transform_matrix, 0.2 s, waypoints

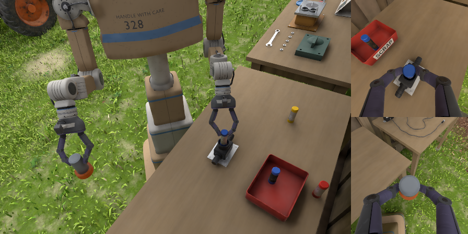R 491 -339 1084, 62 -7 -78, -12 -99 0, 33, tips 0 -26 145, 0 24 146. L 437 189 987, 61 -13 -78, -21 -98 0, 21, tips 0 18 146, 0 -19 146. Base. Camera 963 -23 1711, -67 4 -74, 18 98 -11
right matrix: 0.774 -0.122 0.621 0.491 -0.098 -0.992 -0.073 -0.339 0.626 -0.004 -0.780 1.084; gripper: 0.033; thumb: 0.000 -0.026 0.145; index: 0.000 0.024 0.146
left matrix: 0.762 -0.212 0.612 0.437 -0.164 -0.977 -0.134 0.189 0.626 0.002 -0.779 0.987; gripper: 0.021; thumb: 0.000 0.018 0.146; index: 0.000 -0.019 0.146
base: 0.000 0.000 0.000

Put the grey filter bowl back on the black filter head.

right matrix: 0.774 -0.122 0.621 0.491 -0.097 -0.992 -0.074 -0.338 0.626 -0.003 -0.780 1.085; gripper: 0.019; thumb: 0.000 0.001 0.134; index: 0.000 -0.013 0.128
left matrix: 0.764 -0.204 0.612 0.437 -0.158 -0.979 -0.129 0.189 0.626 0.002 -0.780 0.986; gripper: 0.008; thumb: 0.000 0.019 0.146; index: 0.000 -0.018 0.146
base: 0.000 0.000 -0.001
